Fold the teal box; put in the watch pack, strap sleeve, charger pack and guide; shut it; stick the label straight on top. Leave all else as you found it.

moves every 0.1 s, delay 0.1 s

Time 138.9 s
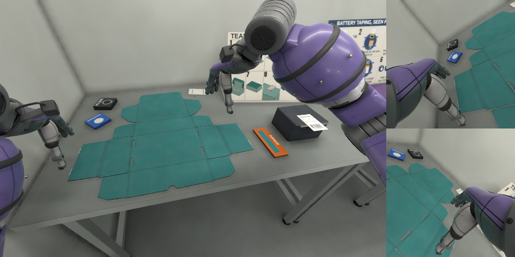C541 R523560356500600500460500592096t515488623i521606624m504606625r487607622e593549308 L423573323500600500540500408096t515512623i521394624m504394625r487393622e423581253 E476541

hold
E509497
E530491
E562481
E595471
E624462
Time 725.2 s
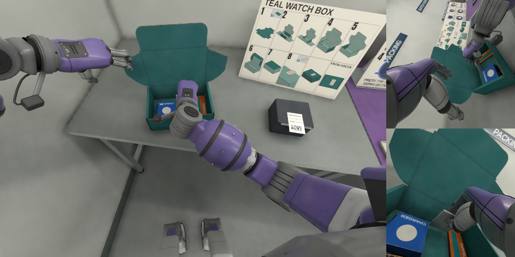C560 R496617356496586550509450586000t514538624i524549625m505552624r490543556e559598270 L448575342495584553409518462085t515503624i524403626m507403625r490460566e388563252 E494560

R500504500
R500504499
R500504499
R500504500e501499502
R499504501
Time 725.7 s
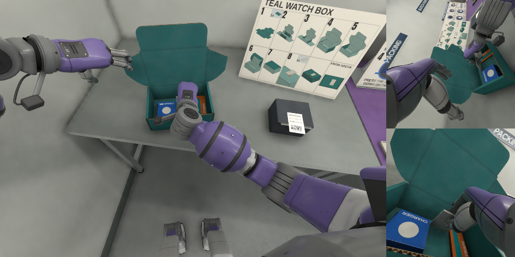C560 R496619356496586550509450586000t514538624i524549625m505552624r490543556e559599269 L448575342495585553409518462085t515503624i524403626m507403625r490460566e388563252 E494560

R500504501
R500504500i494479488
R500500500
hold
hold
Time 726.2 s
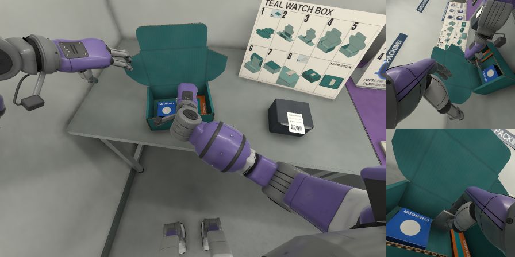C560 R496620356497586550509450586000t514538624i523549625m505552624r490543556e559598270 L448575342495585553409518462085t515503624i524403626m507403625r490460566e388563252 E494560

hold
hold
hold
R500499499t506529487i496482491m500488493
R500499498t502513496i498492497m500495498
R501499497t500499500i500501500m499500500
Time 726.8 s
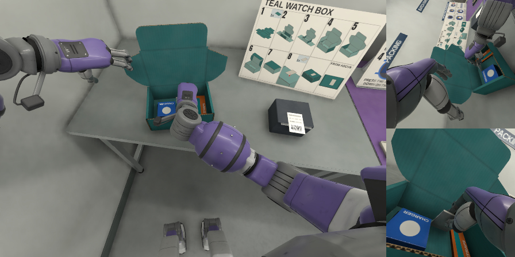C560 R495619356496586550509450586000t514537624i522550625m507552624r490543556e559598269 L448575342495585553409518462085t515503624i524403626m507403625r490460566e388563252 E494560

R501498497500500499500m498501500
R501497496t500499500i500502500m499502500
R500496495t500499500i500502500m500502500
R500495495t500496500i500505500m499505500
R500494495t501490500i500512500m500511501r500498505
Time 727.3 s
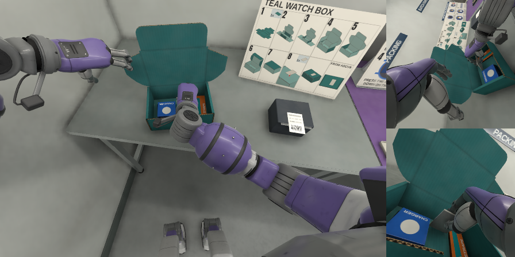C560 R496618354497586550509450586004t513535624i523552625m505554624r490543556e559599269 L448575342495585553409518462085t515503624i524403626m507403625r490460566e388563252 E494560

R501494494t501486500i501517500m501516501r500499505
R501495494t501484500i501520500m501519501r500499506
R500495494t501483500i501520500m501519500r500499505
R500495494r500499505
R500494494r500499504
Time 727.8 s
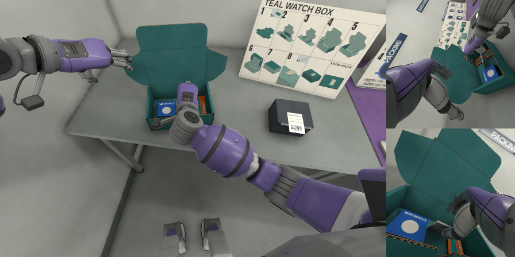C560 R496615350497586550509450586053t515512625i524580625m506581625r490541564e560599267 L448575342495585553409518462085t515503624i524403626m507403625r490460566e388563252 E494560

R500494495t500498500
R500494495i500501500
R501494494
R501493495t500501500
R501492496
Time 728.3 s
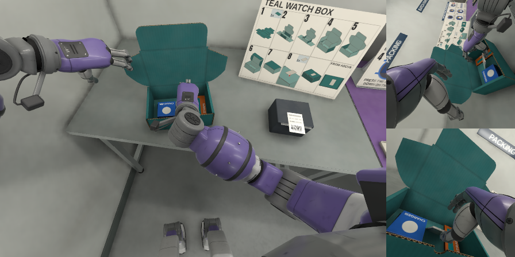C560 R496611347497586550508450586057t515510625i524582625m506583625r490541566e560600266 L448575342495585553409518462085t515503624i524403626m507403625r490460566e388563252 E494560

R501491496
R501492495
R500492496
R500492496e501499502
R501492495
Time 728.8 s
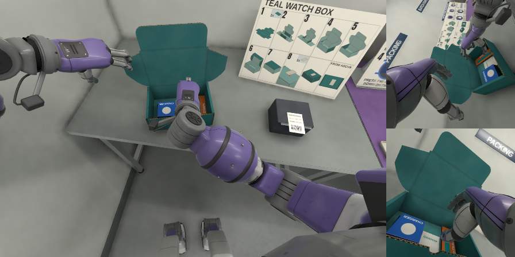C560 R497607345497586550509450586057t515511625i524582625m506583625r490541566e560600266 L448575342495584553409518462085t515503624i524403626m507403625r490460566e388563252 E494560

R501493495
R500496497
hold
hold
hold
R506493500501494499500 L500500503500503502500t500493500i500504500m500505500
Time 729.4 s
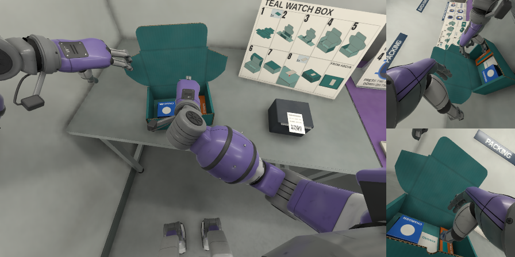C560 R497605344497586550509450586057t515511625i524582625m506583625r490541566e560600266 L448575342495585553409518462085t515503624i524403626m507403625r490460566e389563252 E494560

R512486501502488497500 L499500505500505503500t500488500i500510500m500511500
R514484501503485496500 L500499506500506504500t500487500i500511500m500512500
R513485500503485496500 L500500506500506504500t500494500i500510500m500511500
R512484500503484496500e537483510 L500500507500506504500t500495500i500504500m500505500
R512483501503484496500 L499500507499506504500t500500501i500499500m499500500
